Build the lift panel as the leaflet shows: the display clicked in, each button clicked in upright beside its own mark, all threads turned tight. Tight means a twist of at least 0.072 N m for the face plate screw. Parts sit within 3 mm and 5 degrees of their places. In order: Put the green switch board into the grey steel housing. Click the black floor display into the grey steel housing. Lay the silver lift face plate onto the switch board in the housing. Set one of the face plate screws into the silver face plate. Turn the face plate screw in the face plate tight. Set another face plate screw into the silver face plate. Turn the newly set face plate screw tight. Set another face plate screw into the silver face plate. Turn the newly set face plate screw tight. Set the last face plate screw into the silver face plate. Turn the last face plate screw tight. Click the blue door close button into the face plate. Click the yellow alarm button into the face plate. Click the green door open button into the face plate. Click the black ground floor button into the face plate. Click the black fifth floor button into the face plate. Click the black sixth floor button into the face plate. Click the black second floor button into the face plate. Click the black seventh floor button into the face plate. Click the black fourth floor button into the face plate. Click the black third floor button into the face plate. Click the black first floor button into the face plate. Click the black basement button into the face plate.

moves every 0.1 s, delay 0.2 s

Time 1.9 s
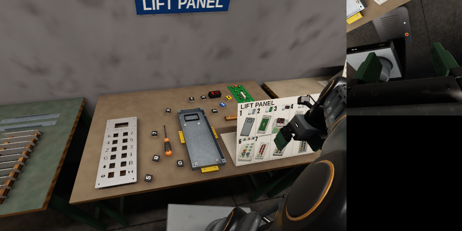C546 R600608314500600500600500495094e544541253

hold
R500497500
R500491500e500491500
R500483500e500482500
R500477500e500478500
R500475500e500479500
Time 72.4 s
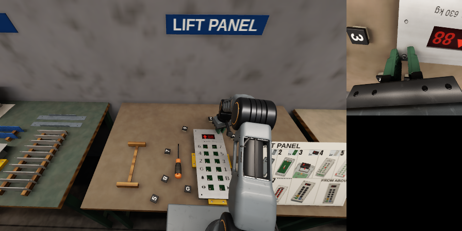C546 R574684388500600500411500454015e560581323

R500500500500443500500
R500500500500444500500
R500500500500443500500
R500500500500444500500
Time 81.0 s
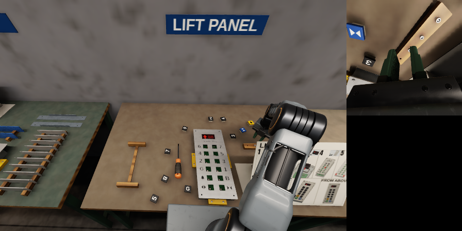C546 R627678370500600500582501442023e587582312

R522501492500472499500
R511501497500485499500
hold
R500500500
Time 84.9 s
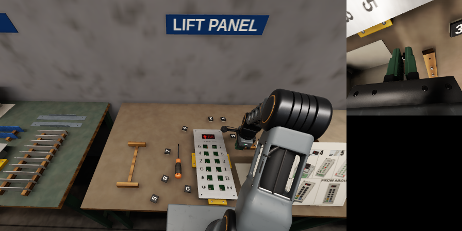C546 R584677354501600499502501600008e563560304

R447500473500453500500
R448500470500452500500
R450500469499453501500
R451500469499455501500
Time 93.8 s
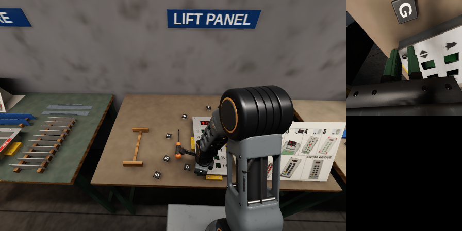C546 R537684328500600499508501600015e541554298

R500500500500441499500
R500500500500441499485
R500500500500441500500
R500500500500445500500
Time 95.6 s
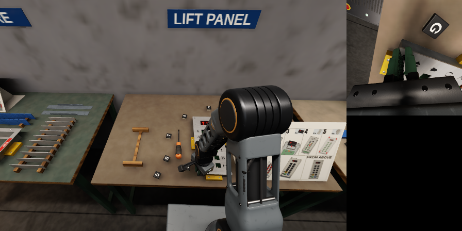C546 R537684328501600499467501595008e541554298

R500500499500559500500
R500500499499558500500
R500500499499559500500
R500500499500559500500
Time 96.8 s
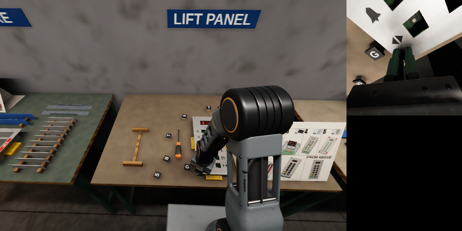C546 R537684328499600500573501431008e541554298

R500500499500559501500
R500500499500558500500
R500500500500558500500
R500500500500558500500
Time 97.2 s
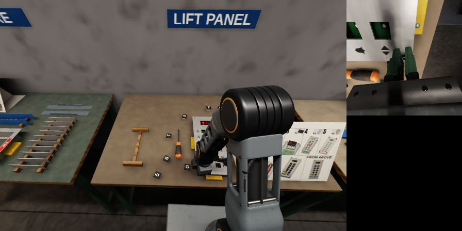C546 R537684328500600501492501400008e541554298

R500500500500559501500
R500500500500555501510
R500500500500537500507
hold
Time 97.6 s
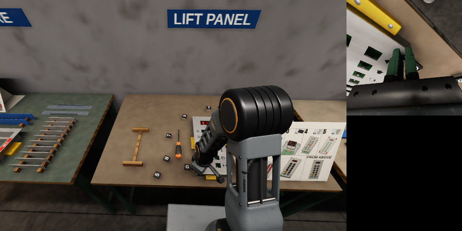C546 R537684328500600501418501442008e541554298

R500500500500482500500
R500500500500455500500
R500500500500443500500
R500500500500441500500
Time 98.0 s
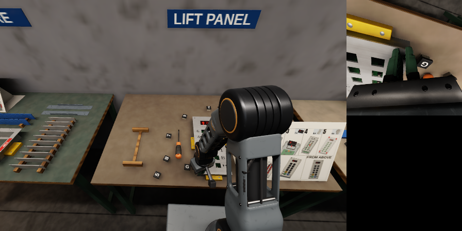C546 R537684328501600501418501443015e541554298

R500500500500440500500
R500500500500440500500
R500500500500441499500
R500500500500441499500
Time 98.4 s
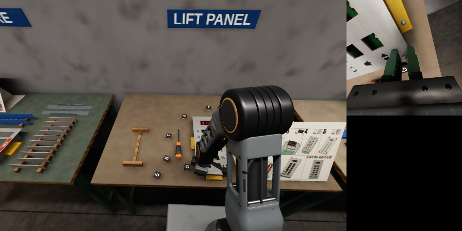C546 R537684328499600501493501400015e541554298

R500499500500440500500
R500500500500441500500
R500500500500441500500
R500500500500441500500
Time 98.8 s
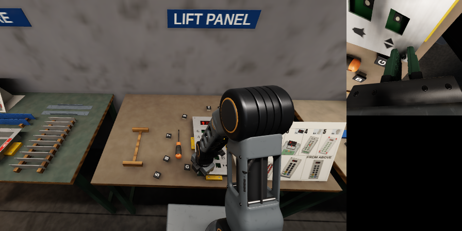C546 R537684328499600501574501432015e541554298

R500500500500441500500
R500500500500441499500
R500500500500441499500
R500500500500441500500
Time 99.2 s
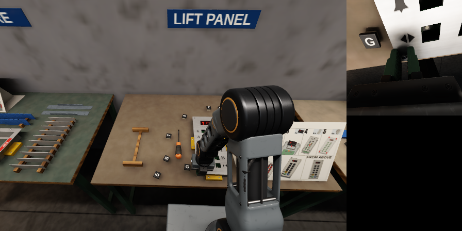C546 R537684328499600500599501515015e541554299

R500500500500441500500
R500500500500441500500
R500499500500440500500
R501499500500440500500
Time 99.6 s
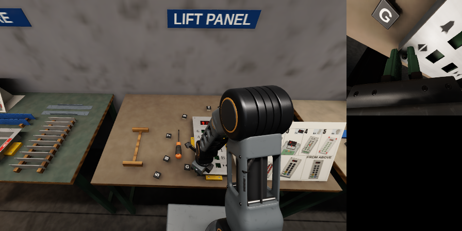C546 R537684328500600499551501586015e541554299

R501500500500441499500
R500500500500441499500
R500500500500441500500
R500500500500441500485
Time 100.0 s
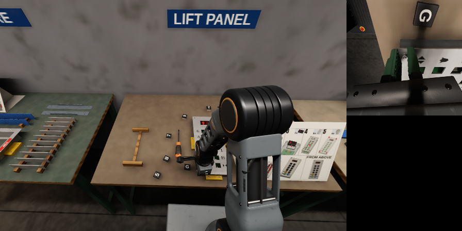C546 R537684328501600499464501593015e541554298

R500500500500440500500
R500500500500444500500
R500500500500466500500
R500500500500489500500
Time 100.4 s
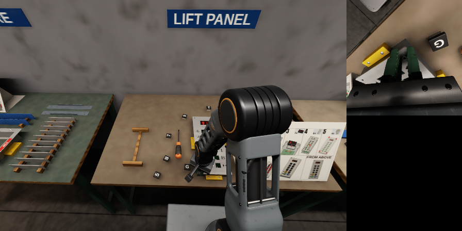C546 R537684328501600500405501530009e541554298

hold
hold
hold
hold
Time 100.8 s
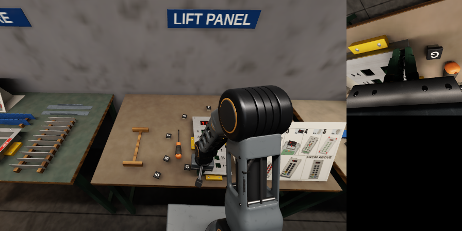C546 R537684328501600500401501511008e540554298

R500500500500524500500
R500500500500549500500
R501500500500557500500
R501500500500558500500
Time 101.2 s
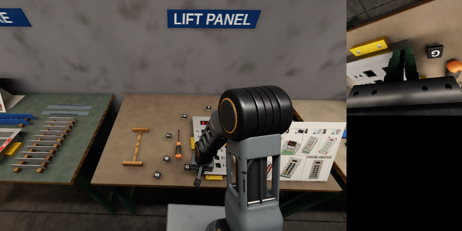C546 R537684328501600500406501535008e541554298

R501500500500559500500
R501500499500559500500
R501500499500558500500
R501500499500559500500
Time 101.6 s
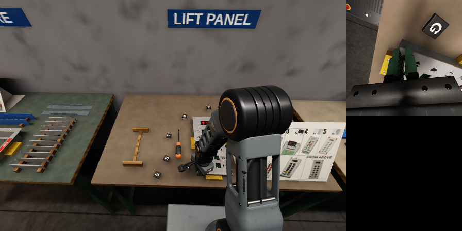C546 R537684328501600499468501595008e541554298

R501500499500559500500
R500500499500559500500
R500500499500559501500
R500500499500558501500
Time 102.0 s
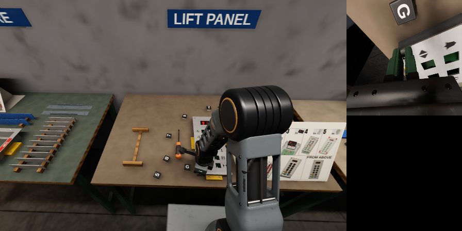C546 R537684328500600499553501585008e541554298

R500500499499558500500
R500500499499559500500
R500500499500559501500
R500500499500558501500
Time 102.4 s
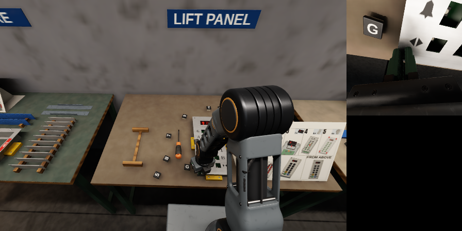C546 R537684328499600499599501513008e541554298

R500500499500558500500
R500500499500558500500
R500500499500559501500
R500500499500559501500
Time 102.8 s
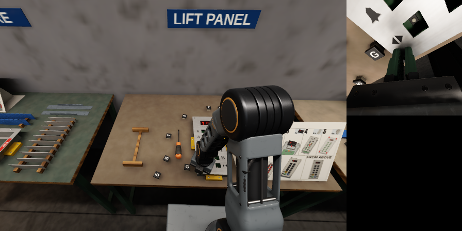C546 R537684328499600501573501431008e541554298

R500500499500559501500
R500500499500558500500
R500500500500558500500
R500500500500558501500
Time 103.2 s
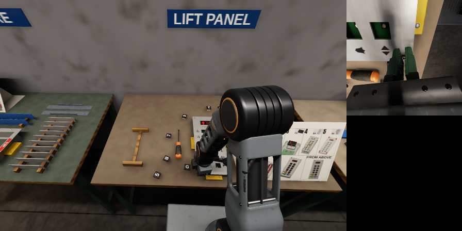C546 R537684328500600501492501400008e541554298

R500500500500559501500
R500500500500556500510
R500500500500538500507
hold
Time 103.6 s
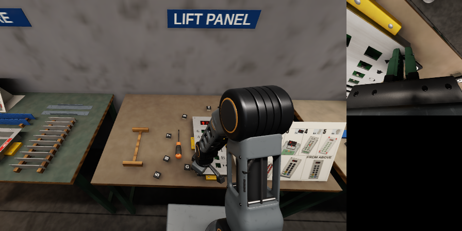C546 R537684328501600501418501442008e541554298

R500500500500482500500
R500500500500455500500
R500500500500443500500
R500500500500441500500
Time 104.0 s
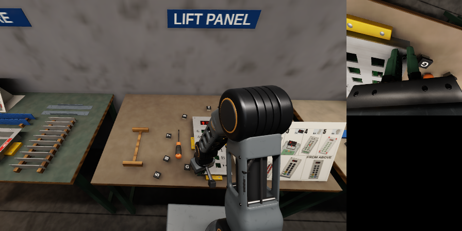C546 R537684328501600501418501443015e541554298

R500500500500441500500
R500500500500441500500
R500500500500441500500
R500500500500441500500
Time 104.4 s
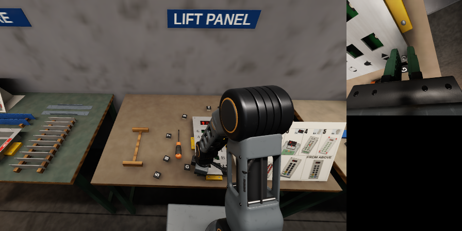C546 R537684328500600501492501400015e541554298

R500500500500441500500
R500500500500440500500
R500500500500440499500
R500499500501441500500
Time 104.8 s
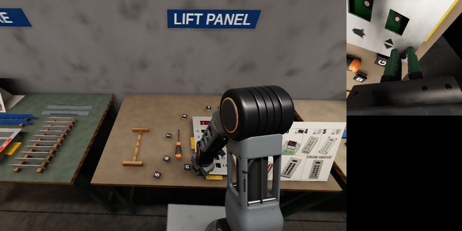C546 R537684328499600500573501432015e541554299

R500500500500442500500
R500500500500441499500
R500500500500440500500
R500500500500441500500
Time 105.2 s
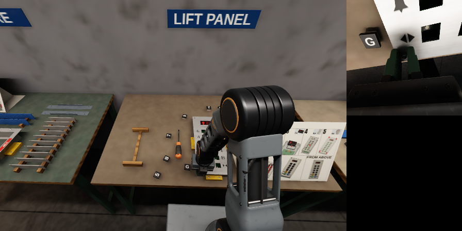C546 R537684328499600499599501515015e541554299

R501500500500441500500
R500500500500440500500
R500500500500441500500
R500500500500441499500
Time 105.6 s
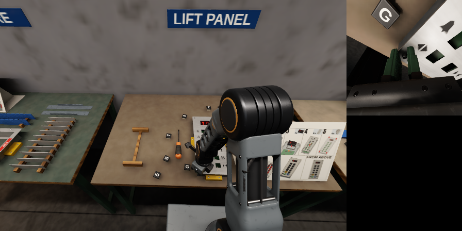C546 R537684328499600499550501586015e541554299

R500500500501441499500
R500499500500441500500
R500499500500441500500
R500500500500441500485
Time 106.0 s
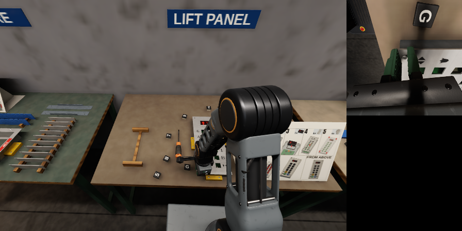C546 R537684328501600499464501593015e541554298

R500500500500441500500
R501500500500445500500
R501500500500465500500
hold
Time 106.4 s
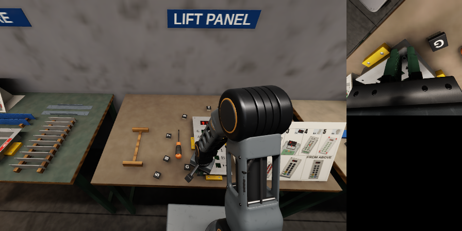C546 R537684328501600500405501531015e541554298

hold
hold
R500500500500500500500
hold
hold
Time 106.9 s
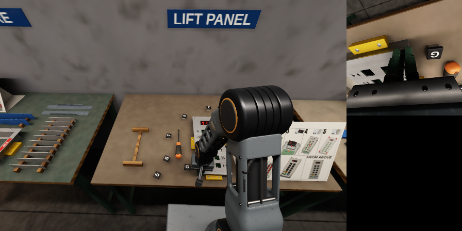C546 R537684328501600500401501511008e541554298

R500500500500525500500
R500500500500549500500
R500500500500557500500
R500500500500558500500
R500500500500558500500
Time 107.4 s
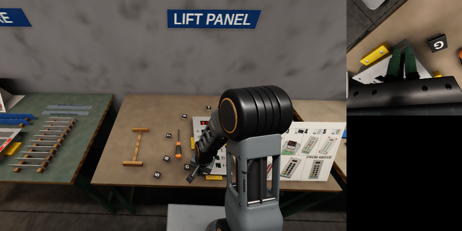C546 R537684328501600500423501564008e541554298

R500500499500559500500
R500500499500559500500
R500500499500559501500
R500500499500558501500
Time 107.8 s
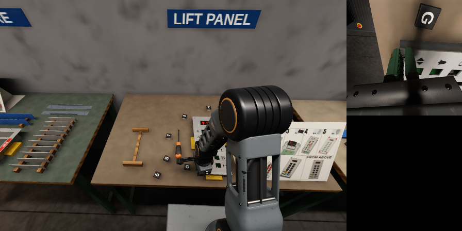C546 R537684328501600499501501600008e541554298

R500500499500558500500
R500500499499558500500
R500500499499559500500
R500500499500558500500
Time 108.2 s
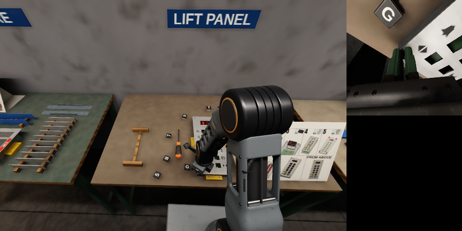C546 R537684328500600499578501563008e541554298

R500500499500559501500
R500500499500559501500
R500500499500558500500
R500500499499559500500
